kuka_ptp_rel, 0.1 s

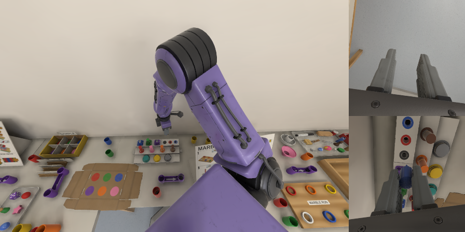R joints 141 -10 -6 112 32 -36 -80, 460 -254 187, -1 -1 -100, -95 32 1, 19. L joints 157 33 -49 120 2 -24 18, 267 539 160, 0 0 -100, -90 44 0, 33. Torso joints 830. Base. Head -38 48. Camera 112 -48 765, 53 -41 -74, -62 -79 0

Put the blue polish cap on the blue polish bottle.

R: PTP_REL {A1 -2.41, A2 -0.69, A3 1.21, A4 -3.94, A5 -0.88, A6 -0.88, A7 1.64}
R: GRIP(0.5)
